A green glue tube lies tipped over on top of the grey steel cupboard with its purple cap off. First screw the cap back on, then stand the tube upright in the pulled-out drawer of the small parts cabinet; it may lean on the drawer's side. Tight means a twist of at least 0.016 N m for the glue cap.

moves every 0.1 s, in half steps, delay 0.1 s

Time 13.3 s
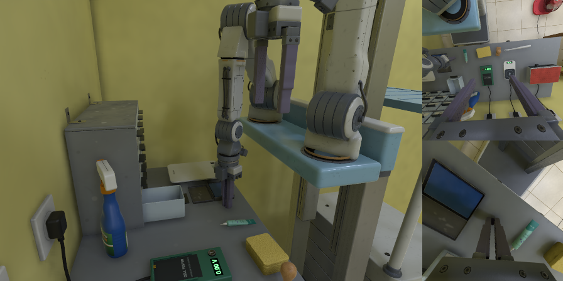C518 R511613433500600500570500429008e517478442 L522521362501600500525500403080e577450410

R495424504500462500500 L492598555502500487500
R489418505500452500500 L489616566504500484500
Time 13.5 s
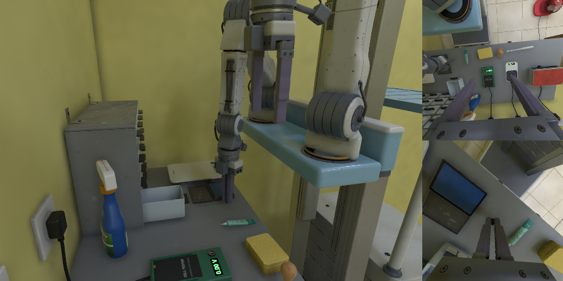C518 R511608432500600500575500434008e519474445 L522527365503600501525500403080e577450409

R486416508502448499500 L488626571505500482500
R483416512502446499500 L489632574505500482500
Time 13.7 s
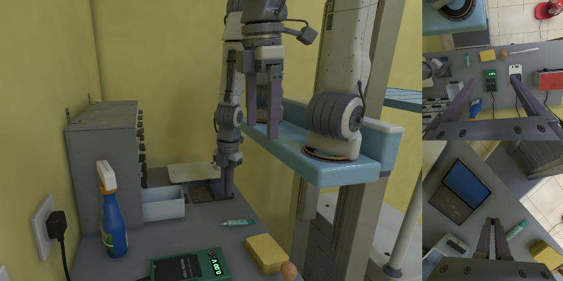C518 R510602433500600500583500444008e521469450 L521536370507600502525500403080e576450408

R479418513502446499500 L489634574505500482500
R473420514500446500500 L490634576505500482500
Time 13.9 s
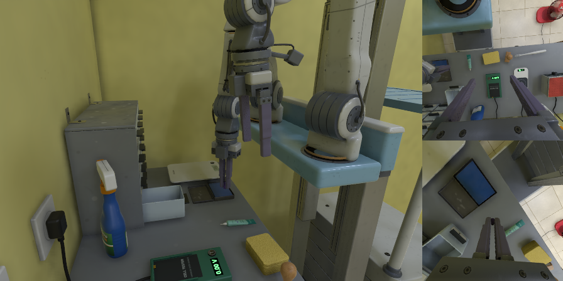C518 R509596434500600500590500456008e524465455 L520546375512599503525500403080e572450405

R470422518500446500500 L488634577505500482488
R466424519500446500500 L488634577505500482500
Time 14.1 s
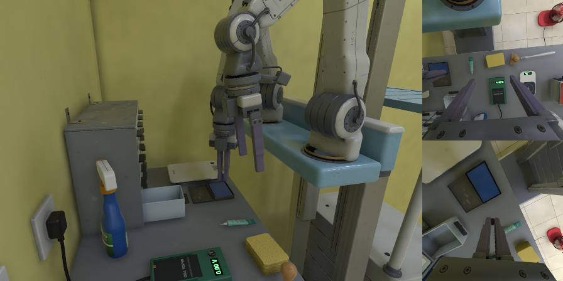C518 R507590435500600500595500469008e526461461 L519556381517598504525500403077e565450402

R462426520500446500500 L488634577505500484487
R462426520500446500500 L488632579505500484500
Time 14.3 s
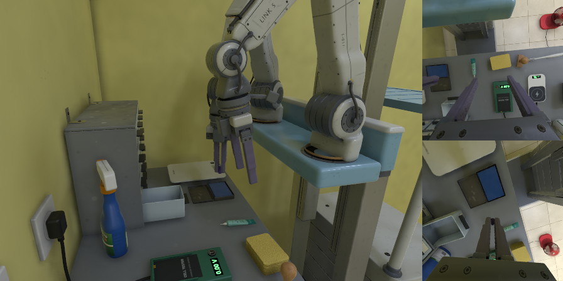C518 R504584436500600500598500483008e528458466 L518566387522597505524500403056e556452400

R461426522500446500500 L488632579505500484487
R461426522500446500500 L487628579505500484500
